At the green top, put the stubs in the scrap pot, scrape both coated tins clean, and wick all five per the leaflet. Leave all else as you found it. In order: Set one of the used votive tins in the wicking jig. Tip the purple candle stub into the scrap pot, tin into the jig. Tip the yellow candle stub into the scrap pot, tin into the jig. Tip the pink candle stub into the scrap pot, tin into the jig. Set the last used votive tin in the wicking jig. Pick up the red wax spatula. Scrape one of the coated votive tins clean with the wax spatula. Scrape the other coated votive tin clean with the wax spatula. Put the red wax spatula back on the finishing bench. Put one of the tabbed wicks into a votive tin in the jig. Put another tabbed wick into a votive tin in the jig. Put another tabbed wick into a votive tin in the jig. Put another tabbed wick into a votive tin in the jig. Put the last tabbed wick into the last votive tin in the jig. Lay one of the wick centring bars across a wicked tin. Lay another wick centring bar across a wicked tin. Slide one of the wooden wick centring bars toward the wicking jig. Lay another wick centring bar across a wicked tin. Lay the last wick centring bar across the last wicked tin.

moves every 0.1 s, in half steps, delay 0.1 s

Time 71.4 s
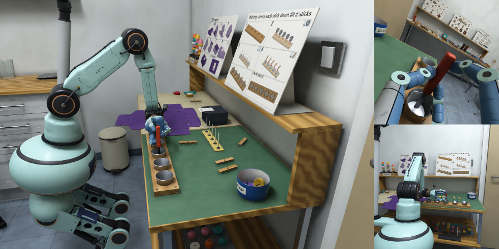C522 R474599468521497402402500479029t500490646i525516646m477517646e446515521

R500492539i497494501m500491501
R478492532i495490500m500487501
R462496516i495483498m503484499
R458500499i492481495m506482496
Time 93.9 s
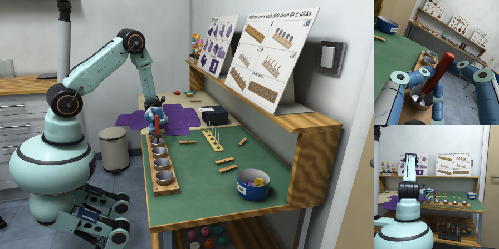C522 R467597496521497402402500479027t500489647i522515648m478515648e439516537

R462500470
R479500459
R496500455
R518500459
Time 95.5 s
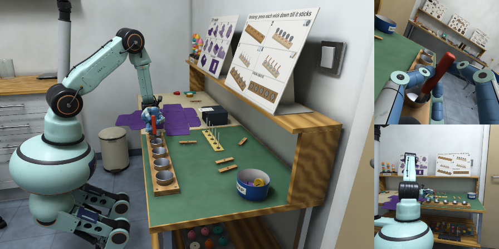C522 R464597495522496402402500478027t500489647i521516648m477514648e438516538

R483500458
R506500455
R523500460
R541500475
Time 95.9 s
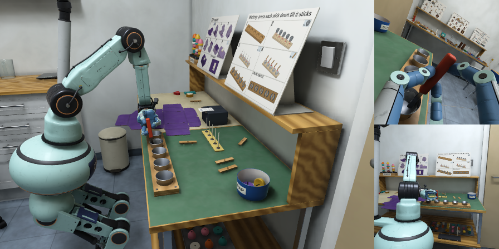C522 R462597486521497402402501479027t500489647i520517648m477513648e439514534

R549500493
R545500513
R538500530
R521500541
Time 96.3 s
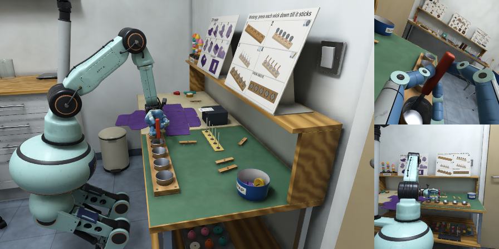C522 R471597486521497402402500479026t500489647i521515648m478515648e441515531

R503500547
R482500541
R465500531
R455500512
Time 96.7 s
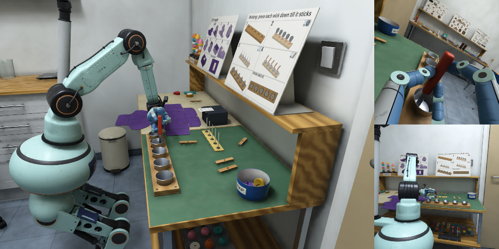C522 R471597495521497402402500479026t500489647i522514648m478516648e440517535

R452500494
R459500475
R471500462
R491500455
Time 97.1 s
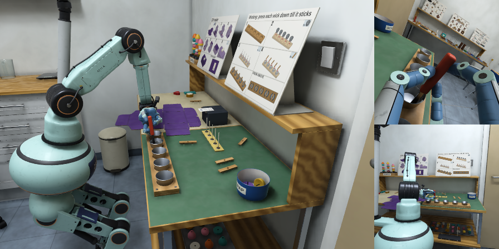C522 R461597492522496402402501478026t500489647i520517648m477513648e437515537

R511500456
R530500465
R542500481
R549500501
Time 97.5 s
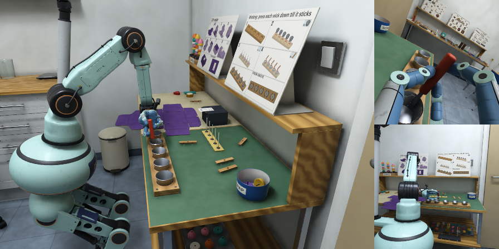C522 R465597484521497402402501479026t500489647i520517648m477513648e440514532

R547500519
R531500535
R517500542
R508500529
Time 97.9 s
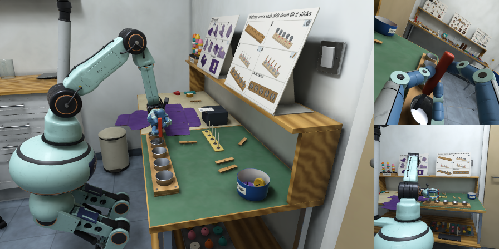C522 R473597489521497402402500479026t500489647i522515648m478516648e441516532

hold
hold
R489500515
R477500530
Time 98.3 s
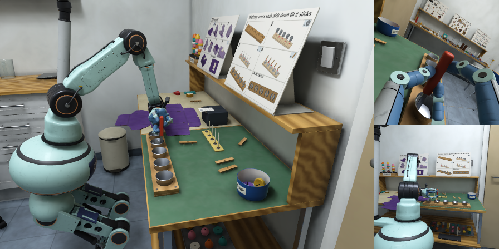C522 R473597492521497402402500479026t500489647i522514648m479516648e441517533

R466500525
R459500511
R456498492
R459498479
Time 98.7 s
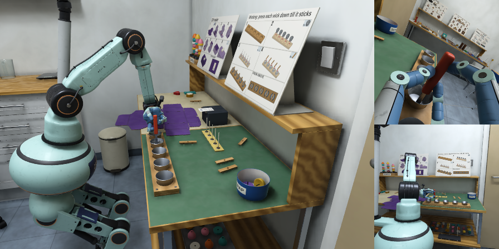C522 R466597496522496402402500478026t500489647i521515648m478515648e438516537

R472500466
R486500459
R505500458
R521500464
